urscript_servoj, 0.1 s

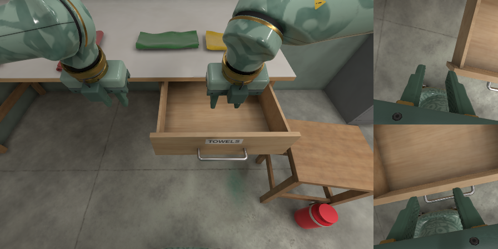R joints 128 29 -110 117 -114 86 -119, 494 -97 909, 24 0 -97, 1 -100 1, 49. L joints 106 46 -85 122 116 -112 112, 497 176 913, 25 0 -97, 1 -100 0, 31. Torso joints 203. Base. Head 0 54. Camera 201 0 1225, 58 0 -81, 0 -100 0
servoj([2.2414, 0.5034, -1.9279, 2.0410, -1.9982, 1.5000, -2.0794]) # right
rq_move(141) # right
servoj([1.8516, 0.8059, -1.4757, 2.1318, 2.0332, -1.9476, 1.9599]) # left
rq_move(184) # left
set_torso([0.203])
set_base([0.000, 0.000, 0.0000])
set_head([-0.0015, 0.9478])

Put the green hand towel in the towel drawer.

servoj([2.2858, 0.5076, -1.9181, 2.0527, -1.9707, 1.5142, -2.0864]) # right
servoj([1.8930, 0.8061, -1.4639, 2.1416, 2.0810, -1.9751, 1.9830]) # left
set_torso([0.192])
set_base([0.000, 0.000, 0.0001])
set_head([-0.0015, 0.9499])
